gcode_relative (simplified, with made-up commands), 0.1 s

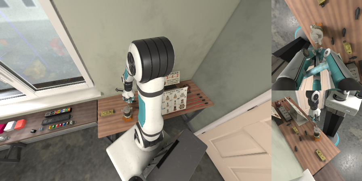R 381 -109 328, -6 7 -100, -29 -96 -5, 1, tips 0 -10 147, 11 -5 148, 7 6 147, -3 5 148, -7 -3 149. Base. Camera 0 136 1008, 49 -42 -76, -65 -76 0

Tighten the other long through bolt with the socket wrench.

G91 G1 X3.1 Y5.1 Z0.3 A0.4 B-1.4 C11.7 S29.3
M100 (index) -1.1 0.0 -1.0
M100 (little) 0.8 -1.0 0.1
